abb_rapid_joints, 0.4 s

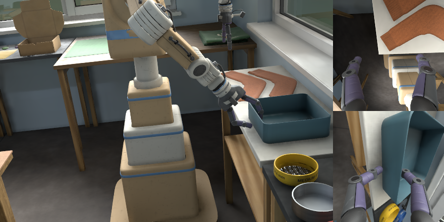R joints 39 88 -90 120 1 -31 89, 351 -453 368, 63 1 -78, 78 0 63, 26, tips 0 -22 145, 0 21 147. L joints 100 18 -100 100 -81 7 -98, 379 154 481, 0 0 -100, 0 -100 0, 126, tips 0 75 146, 0 -74 147. Torso joints 491. Base. Camera 70 -1584 922, 0 92 -40, 99 -4 -10
T_ROB_R: MoveAbsJ [39.1,88.1,-89.6,119.6,1.2,-31.0,89.3], vmax, fine, tool0;
T_ROB_R: g_MoveTo 26.2;
T_ROB_R: Set_thumb [0.0,-21.7,144.6];
T_ROB_R: Set_index [0.0,21.1,146.6];
T_ROB_L: MoveAbsJ [100.3,18.0,-100.1,100.0,-81.2,7.0,-98.1], vmax, fine, tool0;
T_ROB_L: g_MoveTo 126.1;
T_ROB_L: Set_thumb [0.0,74.6,146.0];
T_ROB_L: Set_index [0.0,-74.0,146.6];
Set_torso [490.9];
Set_base [0.0,0.0,0.0];

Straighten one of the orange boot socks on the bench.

T_ROB_R: MoveAbsJ [45.2,90.6,-84.0,122.8,-17.3,-30.0,99.3], vmax, fine, tool0;
T_ROB_R: g_MoveTo 29.8;
T_ROB_R: Set_thumb [0.0,-22.9,146.3];
T_ROB_R: Set_index [0.0,24.1,146.6];
T_ROB_L: MoveAbsJ [102.0,18.7,-103.2,98.4,-76.9,8.7,-93.2], vmax, fine, tool0;
T_ROB_L: g_MoveTo 105.8;
T_ROB_L: Set_thumb [0.0,61.1,146.4];
T_ROB_L: Set_index [0.0,-60.2,147.0];
Set_base [0.2,0.0,0.0];
